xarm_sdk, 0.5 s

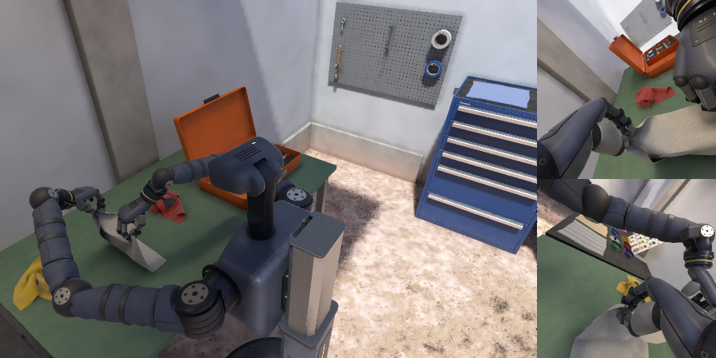R 495 102 968, 8 18 -98, 37 91 20, 0, tips 16 41 122, 23 55 124, 6 54 124, -10 43 56, -22 42 51. L 661 102 1000, 7 -25 -97, -29 92 -26, 1, tips 15 -39 124, 23 -56 125, 6 -55 125, -11 -43 56, -22 -42 51. Base. Camera -342 559 1803, 45 -68 -58, -83 -55 1
right.set_servo_cartesian([495.2, 101.6, 968.0, 168.5, 0.1, 157.6])
right.set_gripper_position(0)
right.move_thumb(15.9, 40.9, 122.1)
right.move_index(23.5, 55.1, 124.3)
right.move_middle(5.5, 53.5, 123.5)
right.move_ring(-10.0, 42.9, 55.7)
right.move_little(-22.0, 42.1, 50.9)
left.set_servo_cartesian([661.1, 101.7, 1000.0, -165.1, -0.3, -162.4])
left.set_gripper_position(13)
left.move_thumb(15.2, -38.7, 124.1)
left.move_index(23.0, -55.6, 125.3)
left.move_middle(6.2, -54.7, 124.7)
left.move_ring(-10.5, -42.7, 55.7)
left.move_little(-22.1, -41.8, 51.0)
base.move(0.0, 0.0, 0.0)

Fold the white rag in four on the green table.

right.set_servo_cartesian([496.3, 144.7, 938.8, 169.6, 0.3, 157.2])
right.set_gripper_position(1)
right.move_thumb(15.9, 43.0, 121.5)
right.move_index(23.2, 54.0, 123.8)
right.move_middle(5.9, 52.4, 123.1)
right.move_ring(-10.8, 42.6, 55.9)
right.move_little(-21.3, 41.3, 51.3)
left.set_servo_cartesian([662.1, 144.9, 969.8, -165.1, -0.3, -162.4])
left.set_gripper_position(0)
left.move_thumb(15.5, -48.1, 120.9)
left.move_index(22.2, -51.2, 123.8)
left.move_middle(6.4, -51.5, 122.8)
left.move_ring(-10.3, -42.7, 55.6)
left.move_little(-21.4, -40.9, 51.6)
